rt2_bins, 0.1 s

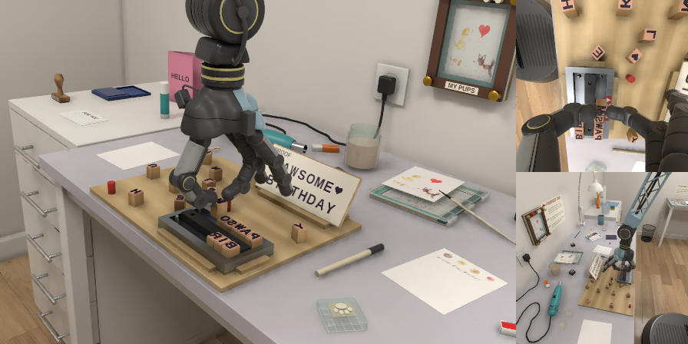R 540 -179 60, 0 0 -100, 100 -5 0, 12, tips 0 -20 158, 30 110 168, 0 16 161, -30 110 167. Base. Camera 75 -712 399, 66 65 -38, 72 -70 5

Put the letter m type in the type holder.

0 128 128 126 128 128 128 255 128 128 128 128 128 128 128 128 128 128 128 128 128 128 128
